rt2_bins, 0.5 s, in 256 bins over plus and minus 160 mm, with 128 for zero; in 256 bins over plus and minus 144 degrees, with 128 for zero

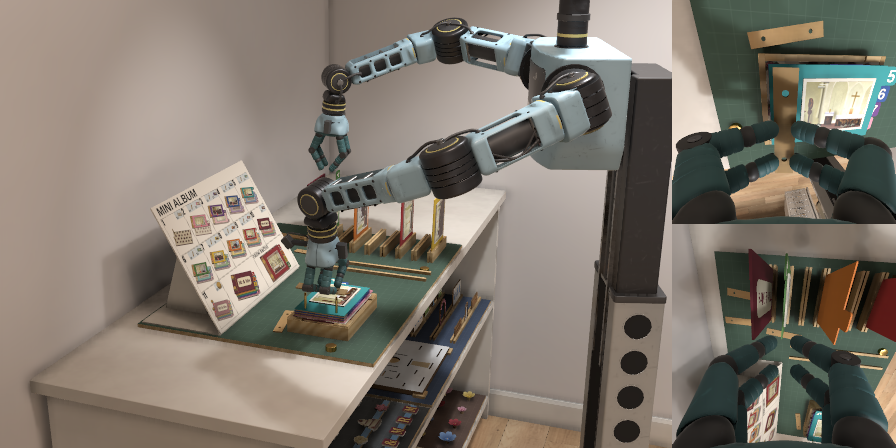R 580 -376 1058, 10 -2 -100, -97 21 -10, 13, tips 19 -14 131, 19 14 131, -19 15 131, -19 -14 132. L 545 154 921, -5 -17 -98, -30 -94 17, 9, tips 19 13 109, 19 -12 109, -19 -12 109, -19 13 109. Base. Camera 411 1934 1669, 6 -95 -32, -100 -6 0

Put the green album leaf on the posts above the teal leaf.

0 125 103 114 128 128 125 226 128 128 128 128 128 128 128 128 128 128 128 128 128 128 128 128 128 128 255 128 128 128 128 128 128 128 128 128 128 128 128 128 128 128
